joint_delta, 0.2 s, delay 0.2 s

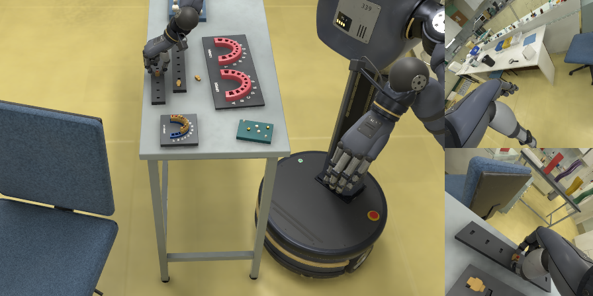R joints 79 86 -114 112 30 -53 94, 434 -488 30, 0 0 -100, 79 -61 -1, 6, tips 15 31 124, 15 62 126, 6 43 74, -10 40 66, -21 39 60. L joints 60 48 -24 112 56 -108 34, 534 298 334, 0 0 -100, -100 0 0, 96, tips 15 12 123, 21 -106 124, 4 -106 125, -13 -107 122, -28 -104 102. Torso joints 746. Base. Camera 1223 611 1178, -47 -46 -75, -73 69 3

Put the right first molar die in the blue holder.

R500500500500500500500494t502518494i503481493m500500497r500500497l500500498 B500500500
